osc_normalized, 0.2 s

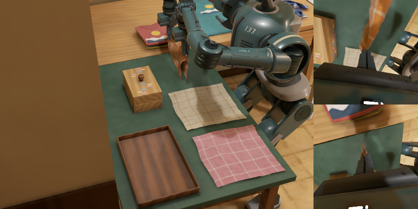R 327 -299 124, 0 0 -100, -100 -1 0, 3. L 325 -100 151, 1 1 -100, -100 0 -1, 2. Base. Camera 834 1271 1062, -20 -75 -63, -96 29 -3

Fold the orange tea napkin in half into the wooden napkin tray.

[0.000, 0.000, 0.000, 0.000, 0.000, 0.000, 1.00, 0.000, 0.000, 0.000, 0.000, 0.000, 0.000, 1.00, 0.001, 0.021, 0.000]
